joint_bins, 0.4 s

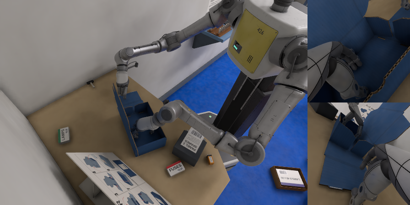R joints 39 27 -22 72 86 -67 -61, 708 -136 16, 8 33 -94, 21 92 34, 33, tips 14 16 123, 17 82 123, 7 47 81, -11 43 72. L joints 33 33 -47 102 23 -68 46, 663 131 19, 0 -5 -100, -97 23 -2, 54, tips 13 -16 134, 25 -86 135, 6 -85 136, -12 -86 131. Torso joints 763. Base. Camera 776 581 814, -21 -60 -77, -96 28 4

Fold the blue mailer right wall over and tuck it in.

131 131 127 149 122 126 152 50 129 130 127 128 128 128 128 128 128 128 128 128 128 128 128 128 128 128 128 132 128 128 128 128 128 128 129 127 128 128 128 128 128 128 128 128
